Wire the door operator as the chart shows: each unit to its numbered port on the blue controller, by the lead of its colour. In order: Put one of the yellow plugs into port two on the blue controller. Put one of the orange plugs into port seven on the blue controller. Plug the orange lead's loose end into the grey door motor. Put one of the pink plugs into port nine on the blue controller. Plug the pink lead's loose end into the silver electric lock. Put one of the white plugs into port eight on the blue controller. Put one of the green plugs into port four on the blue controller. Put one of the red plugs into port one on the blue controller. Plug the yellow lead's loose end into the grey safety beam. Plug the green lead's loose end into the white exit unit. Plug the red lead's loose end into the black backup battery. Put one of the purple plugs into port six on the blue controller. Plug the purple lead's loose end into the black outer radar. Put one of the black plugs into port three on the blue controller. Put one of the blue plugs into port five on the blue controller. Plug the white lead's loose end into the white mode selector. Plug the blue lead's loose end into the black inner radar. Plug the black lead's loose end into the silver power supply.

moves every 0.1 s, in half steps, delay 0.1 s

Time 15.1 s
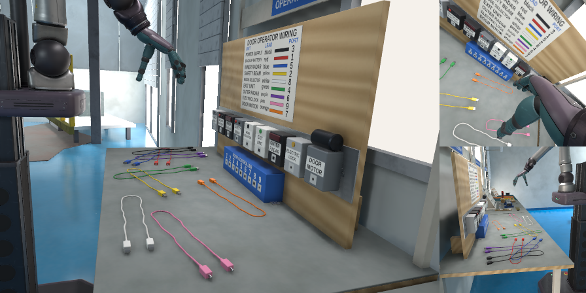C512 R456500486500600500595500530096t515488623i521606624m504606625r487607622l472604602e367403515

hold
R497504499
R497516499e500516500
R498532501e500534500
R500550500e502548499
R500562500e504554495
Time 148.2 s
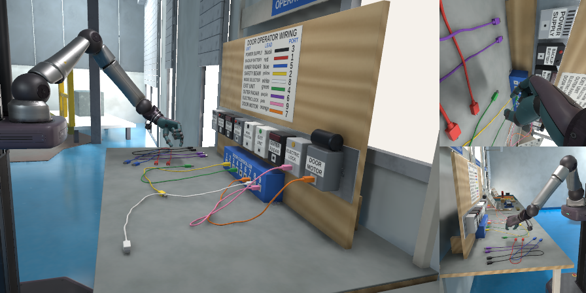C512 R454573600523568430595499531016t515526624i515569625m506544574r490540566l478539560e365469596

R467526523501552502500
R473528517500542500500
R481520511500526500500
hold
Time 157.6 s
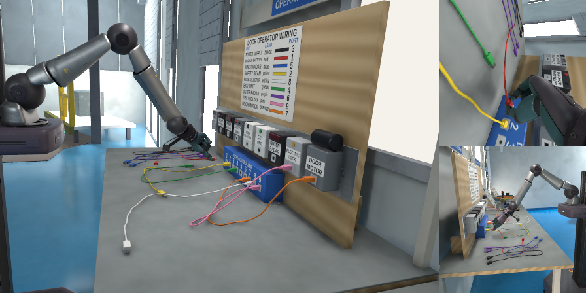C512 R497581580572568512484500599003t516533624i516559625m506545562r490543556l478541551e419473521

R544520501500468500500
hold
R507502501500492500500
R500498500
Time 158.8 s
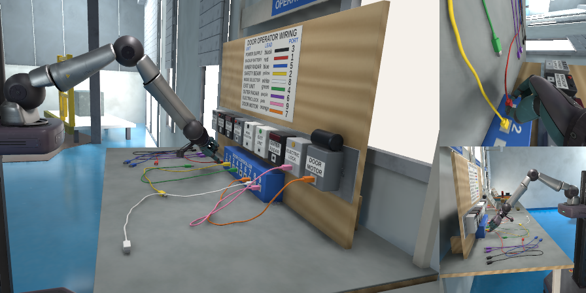C512 R503584580570568522470500596003t516533624i516559625m506545562r490543556l478541551e423480521

R504498507500494500500
R504500507500494500500
hold
hold
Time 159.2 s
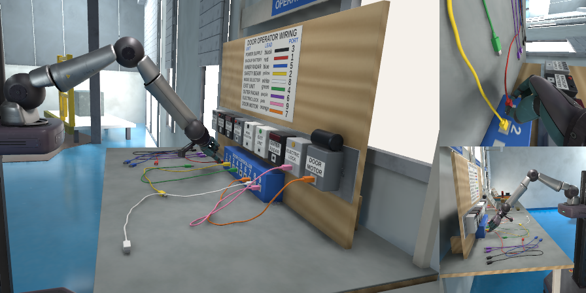C512 R504584582569568523468500595003t516533624i516559625m506545562r490543556l478541551e423481522

hold
hold
hold
hold
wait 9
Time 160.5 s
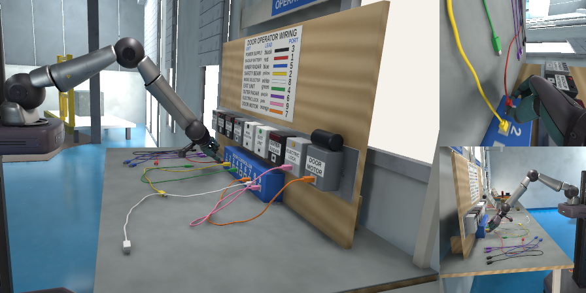C512 R504584582569568524468500595003t516533624i516559625m506545562r490543556l478541551e423481522

R503498501
R505496502
R508496502
R511498503
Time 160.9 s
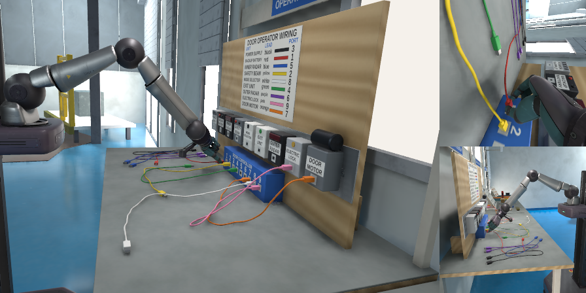C512 R504583582569568524467500595003t516533624i516559625m506545562r490543556l478541551e423482523

R513498502
R513498502t500516495
hold
hold
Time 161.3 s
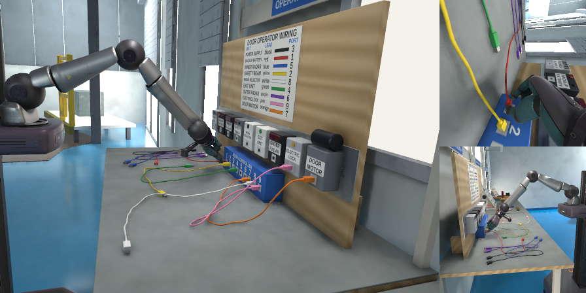C512 R506583583569568524467500594001t516535624i516558625m506545562r490543556l478541551e424483524

hold
hold
hold
hold
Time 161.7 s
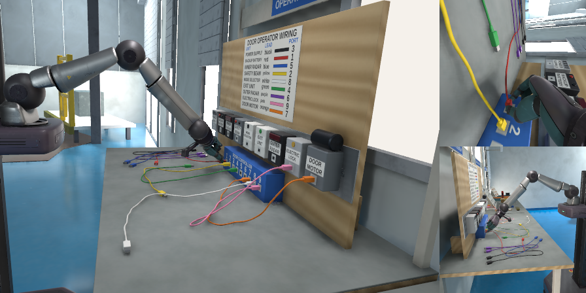C512 R506583583569568524467500595001t516535624i516557625m506545562r490543556l478541551e424483524

hold
hold
R507500496501498493500t502523491i505476489m500500501r500499501l500500501
R511502494503498489500t503532484i507467482
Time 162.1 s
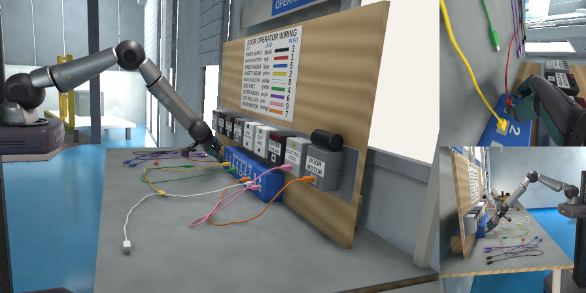C512 R506583583569568524467500594000t516536624i516557625m506544563r490543556l478541551e424483523

R517502493503498489500i507467481
R521500493t503533483i507466481r500501499
R524498494m500501500l500500499
R522498495
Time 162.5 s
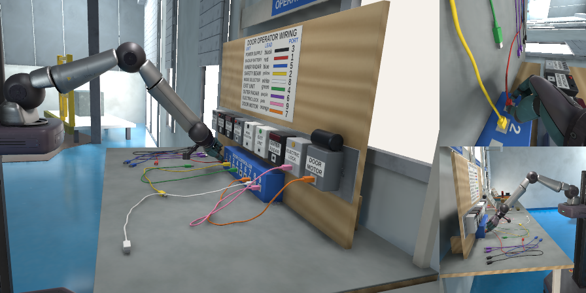C512 R508584583572565526466500594000t515537623i516558625m506545563r490543556l478541551e425485522

hold
R519498494
hold
hold
R504498495
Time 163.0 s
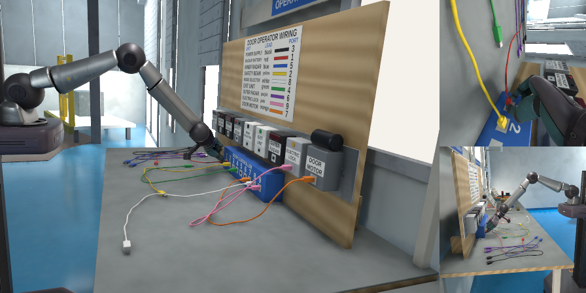C512 R508584583571565526465500594000t516537623i517559626m507545563r490543556l478541551e425486523

R491498496
R489498497
hold
hold
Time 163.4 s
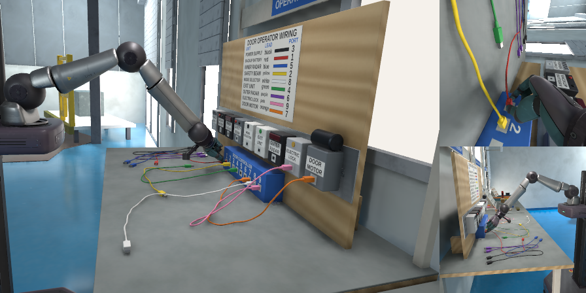C512 R507584583572564526466500594001t515536623i516559626m507545563r490543556l478541551e425484522

hold
Rt504525489i505471486
Rt501509497i501489497
Rt500499500i500501500
Rt500498500i500503500
Rt500496499i500504499
